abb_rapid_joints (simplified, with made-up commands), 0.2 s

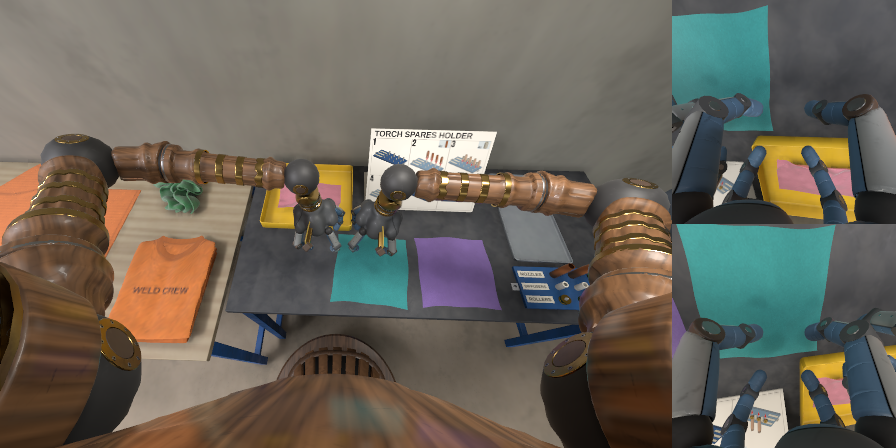R joints 48 73 -109 127 64 -78 42, 491 -88 118, 2 13 -99, 76 64 10, 84, tips 0 -52 178, 51 0 179, 0 52 179, -52 0 179. L joints 41 78 -111 124 68 -73 38, 494 58 118, 0 -13 -99, -65 75 -9, 84, tips 0 51 179, 52 0 179, 0 -52 179, -52 0 179. Torso joints 468. Base. Camera 105 2 847, 51 2 -86, 3 -100 0
T_ROB_R: MoveAbsJ [47.8,72.6,-109.4,126.7,64.2,-78.1,42.3], v10, fine, tool0;
T_ROB_R: g_MoveTo 84.1;
T_ROB_R: Set_thumb [0.0,-51.9,178.5];
T_ROB_R: Set_index [51.5,-0.1,178.8];
T_ROB_R: Set_middle [-0.1,51.8,178.9];
T_ROB_R: Set_ring [-51.7,0.1,178.7];
T_ROB_L: MoveAbsJ [41.0,77.6,-111.0,124.1,68.1,-72.9,37.9], v10, fine, tool0;
T_ROB_L: g_MoveTo 84.0;
T_ROB_L: Set_thumb [0.0,51.3,178.6];
T_ROB_L: Set_index [51.6,0.0,178.8];
T_ROB_L: Set_middle [0.4,-52.3,179.0];
T_ROB_L: Set_ring [-51.9,0.3,179.0];
Set_torso [468.5];
Set_base [0.0,0.0,0.0];

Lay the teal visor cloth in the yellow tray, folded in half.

T_ROB_R: MoveAbsJ [53.8,72.2,-113.9,130.2,61.1,-76.1,41.0], v300, fine, tool0;
T_ROB_R: g_MoveTo 84.3;
T_ROB_R: Set_thumb [0.0,-52.0,178.5];
T_ROB_R: Set_index [51.6,-0.1,178.7];
T_ROB_R: Set_middle [-0.2,51.7,178.9];
T_ROB_R: Set_ring [-51.6,0.0,178.8];
T_ROB_L: MoveAbsJ [37.5,74.7,-112.0,124.3,65.1,-73.0,41.8], v300, fine, tool0;
T_ROB_L: g_MoveTo 84.5;
T_ROB_L: Set_thumb [0.0,51.4,178.6];
T_ROB_L: Set_index [51.7,0.0,178.7];
T_ROB_L: Set_middle [0.4,-52.2,179.0];
T_ROB_L: Set_ring [-51.8,0.3,179.0];
Set_torso [470.4];
Set_base [0.0,-0.1,0.0];
